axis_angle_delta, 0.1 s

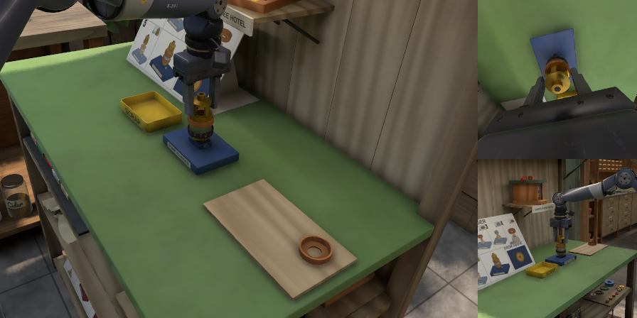R 670 44 979, -1 0 -100, -99 16 1, 52. Base. Camera 63 -524 1436, 65 49 -58, 64 -77 7

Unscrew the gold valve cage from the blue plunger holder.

position: 0.0 -0.1 0.0; rotation: 0.00 0.01 -1.00 5.7; gripper: 1.4
base: 0.0 0.0 0.0
